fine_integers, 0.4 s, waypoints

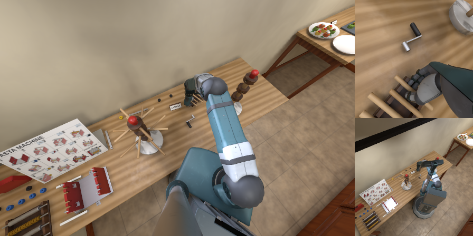R 544 343 873, 58 -18 -80, -76 23 -60, 16, tips 15 31 124, 24 62 125, 6 62 125. Base. Camera -5 201 1736, 38 19 -90, 45 -89 0
54425,34308,87304,-15854,21433,-7171,1595,1482,3124,12420,2387,6232,12549,619,6207,12514,0,0,0

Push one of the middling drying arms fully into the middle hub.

54568,34283,87091,-15835,21405,-7194,1485,1490,3371,12419,2390,5992,12551,618,5967,12518,-2,0,-3
